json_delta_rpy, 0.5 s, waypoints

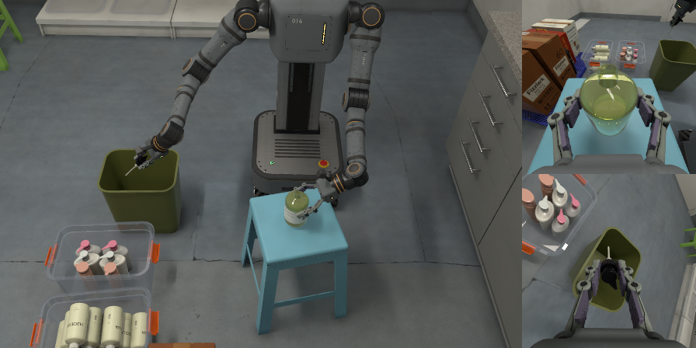R 405 -612 506, -13 -64 -76, -72 -46 51, 27. L 627 -35 540, 24 -87 -42, -96 -27 0, 80. Camera 1706 -129 1844, -68 -2 -73, -3 100 0

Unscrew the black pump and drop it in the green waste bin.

{"right": {"position": {"x": -64.0, "y": -64.8, "z": 24.5}, "rotation": {"roll": -16.2, "pitch": 4.0, "yaw": 14.5}, "grip": 0.00}, "left": {"position": {"x": -0.4, "y": 0.3, "z": 1.0}, "rotation": {"roll": -0.1, "pitch": -0.1, "yaw": 0.0}, "grip": 0.66}}
